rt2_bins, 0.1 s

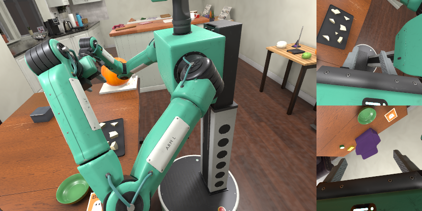R 540 -99 1176, 32 71 -63, -81 54 20, 110. L 417 144 1249, -24 -70 -68, -93 -4 37, 50. Base. Camera 283 739 1489, -10 -84 -54, -97 19 -12

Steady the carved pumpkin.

0 128 128 128 128 128 128 0 119 119 145 144 141 129 139 128 128 128
